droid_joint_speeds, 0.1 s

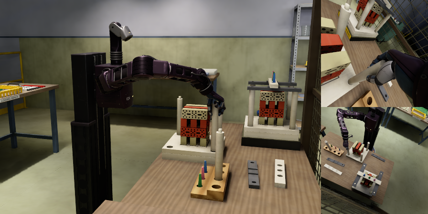R joints 113 38 -117 92 92 -43 26, 586 -103 238, 0 0 -100, 87 50 -1, 23, tips 13 20 105, 20 55 106, 6 56 105, -8 35 47, -18 35 43. Torso joints 644. Base. Camera 750 -1594 586, -27 94 -21, 96 28 0

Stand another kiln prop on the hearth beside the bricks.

[-0.04, 0.00, -0.01, 0.00, -0.04, 0.04, 0.02, 0.90, 0.000, 0.000, 0.000, 0.000, 0.000, 0.000, 0.000, 0.000, 0.000, 0.000, 0.000, 0.000, 0.000, 0.000, 0.000, 0.000, 0.000, 0.000, 0.00]
